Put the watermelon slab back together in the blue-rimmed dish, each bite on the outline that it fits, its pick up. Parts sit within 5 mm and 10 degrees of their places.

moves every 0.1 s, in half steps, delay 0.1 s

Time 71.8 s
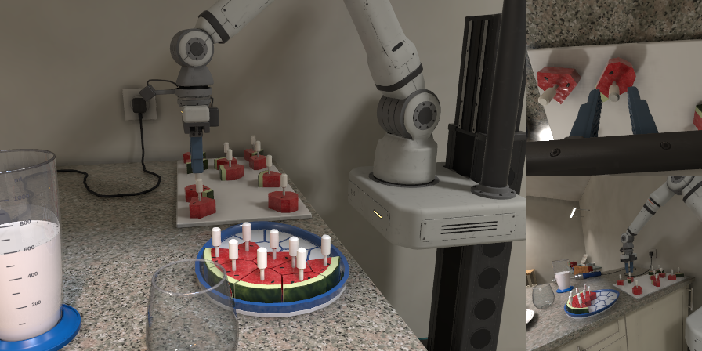C516 R466564478500600500480500598028e538454506

R500514500
hold
hold
hold
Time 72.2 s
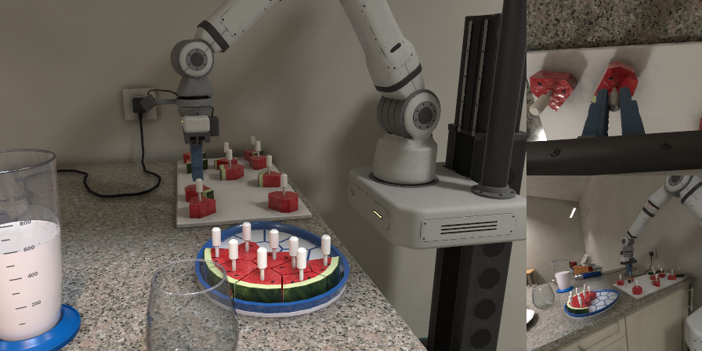C516 R466567478500600500480500598011e537455506

R500500500500500500497
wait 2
R500482500
R502462498
R509434489500496500500
R519418475500490500500
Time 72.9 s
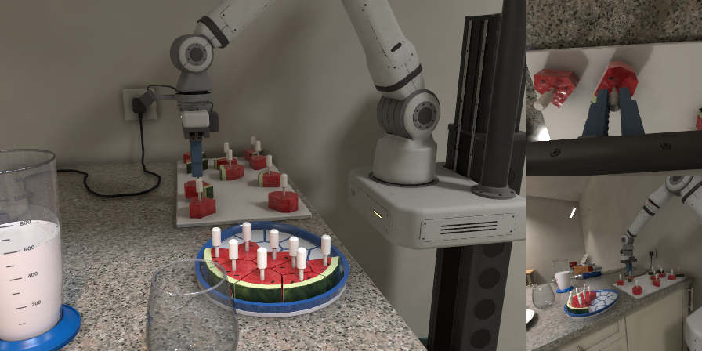C516 R467562478500600500480500598011e541453507

R532422452500484500500
R546442434500480500500
R554470419500478500500
R560488412500478500500
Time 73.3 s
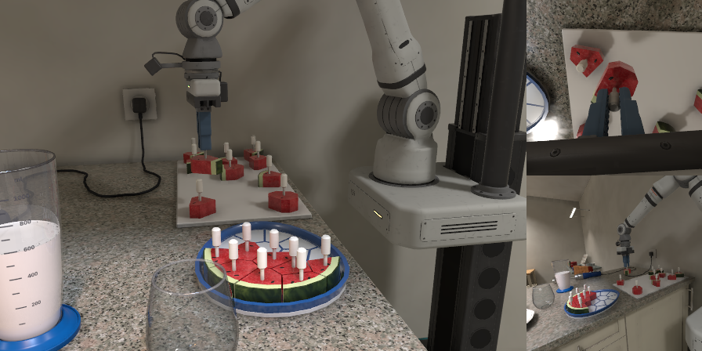C516 R474547466500600500468500595011e550449505

R563498410500478498500
R561500410500478500500
R562500412500478500500
R562500412500478500500
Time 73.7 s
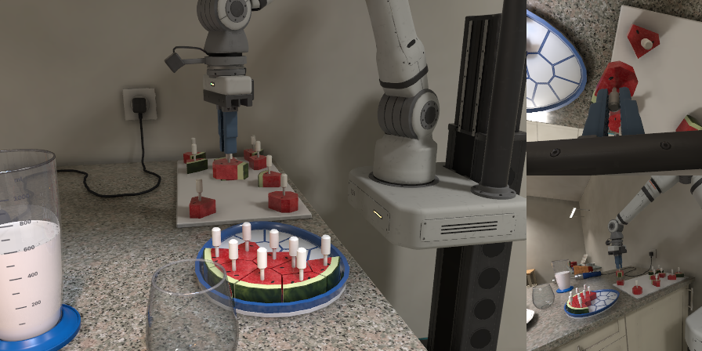C516 R487547448500600501454499589011e554449499

R561500410498478498500
R561500410498478498500
R560502412500480500500
R562506412500480500500
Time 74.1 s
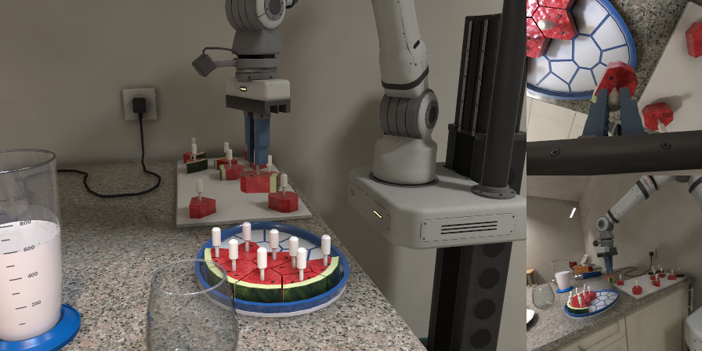C516 R500547429500600501440500580011e557451491

R562514412498478500500
R558520414498478500500
R551532425500484500500
R543542438500488498500
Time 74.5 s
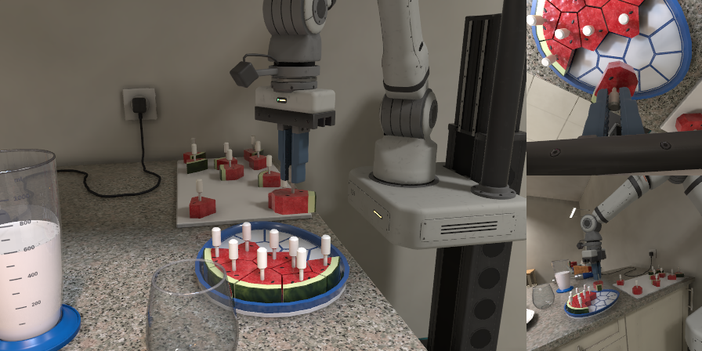C516 R512550410499600501429499570011e558455481

R526542463
R512534482
R503518496
hold
